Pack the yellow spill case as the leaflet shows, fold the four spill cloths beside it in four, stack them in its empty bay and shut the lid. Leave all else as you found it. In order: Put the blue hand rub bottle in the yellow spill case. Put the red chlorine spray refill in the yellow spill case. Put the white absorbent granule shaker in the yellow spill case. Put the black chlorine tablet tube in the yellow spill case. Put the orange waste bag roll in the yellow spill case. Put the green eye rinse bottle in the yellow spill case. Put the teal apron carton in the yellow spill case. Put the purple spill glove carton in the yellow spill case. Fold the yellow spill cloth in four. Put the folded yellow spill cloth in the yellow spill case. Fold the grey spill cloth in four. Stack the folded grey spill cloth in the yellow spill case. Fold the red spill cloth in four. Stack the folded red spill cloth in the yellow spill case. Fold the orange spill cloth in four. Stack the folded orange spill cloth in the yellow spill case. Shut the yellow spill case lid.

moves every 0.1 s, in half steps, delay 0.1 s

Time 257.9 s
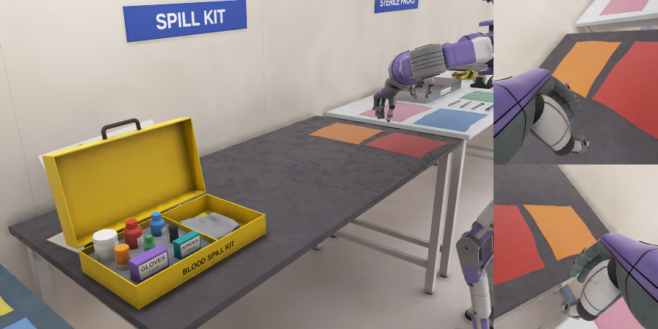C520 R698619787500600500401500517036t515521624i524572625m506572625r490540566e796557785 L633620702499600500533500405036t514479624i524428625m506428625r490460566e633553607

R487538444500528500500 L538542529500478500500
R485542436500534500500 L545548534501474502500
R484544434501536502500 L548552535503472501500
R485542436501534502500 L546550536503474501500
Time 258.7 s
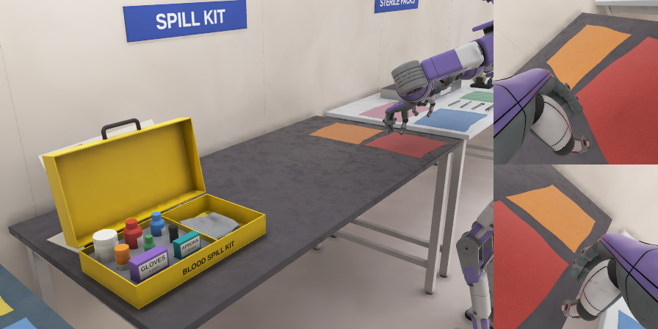C520 R693636763499600501418499558036t515521624i524572625m506572625r490540566e779576785 L649639715499600501562501422036t514479624i524428625m506428625r490460566e629570631

R487538459500522500500e449546482 L510532513500492500500
R491538471500518500500e461536483 L504526509501496502500
R491536482500512500500 L502526508500498500500
R491534491500508500500 L500526509500498500500
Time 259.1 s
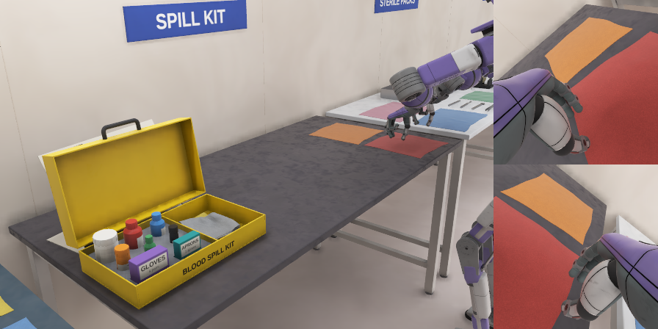C520 R690643754499600501429499571036t515521624i524572625m506572625r490540566e769586781 L652646717499600501567502426036t514479624i524428625m506428625r490460566e630576636

R492532497 L499528507500498500500
R492532502 L498528505
R493532503 L495526504
R494530505 L495524504
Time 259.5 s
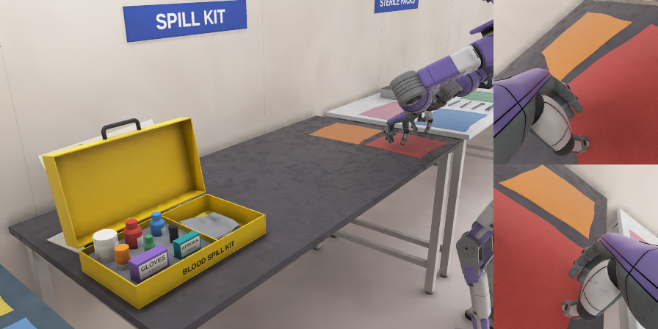C520 R688650753499600501432499573036t515521624i524572625m506572625r490540566e767590779 L652652719499600501568502427036t514479624i524428625m506428625r490460566e631580638

R495524504 L495520504
R497518504 L496514502
R499512503 L498508501
hold
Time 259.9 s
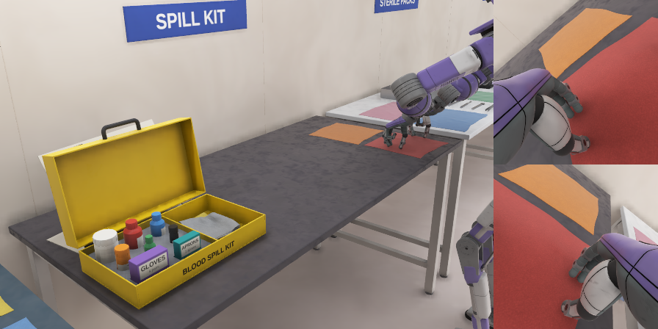C520 R687656754499600501432499573036t515521624i524572625m506572625r490540566e766592777 L651656720499600501568502427036t514479624i524428625m506428625r490460566e632582639

R500500500
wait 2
R500502500 L500502500
R500506500 L500506500
R500508500 L500508500
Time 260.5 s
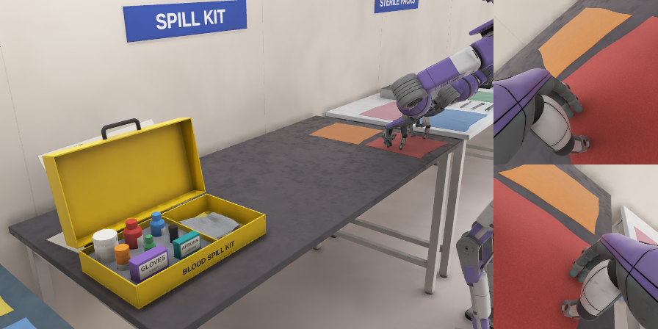C520 R687656754499600501432499573036t515521624i524572625m506572625r490540566e766592777 L651656720499600501568502427036t514479624i524428625m506428625r490460566e632582639

R500506500 L500506500
R500506500 L500506500
R500508500 L500508500
Lt501500500
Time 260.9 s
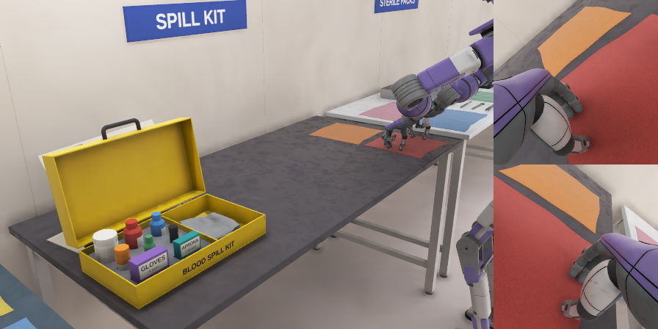C520 R687657754499600501432499573036t515521624i524572625m506572625r490540566e766593777 L651657720499600501568502427036t514479624i524428625m506428625r490460566e633582639

Rt500502500i500498500m500498500 Lt501498500i500502500m500502500
R501506502t501507499i500497499m500496499r500500499 Lt502495500r500500499
Rt502515497i499493499m500493498r500500497 Lt502487498i499505499m500505499r500500497
Rt502520495i499491498m500491497 Lt503480495i499508498m500508497
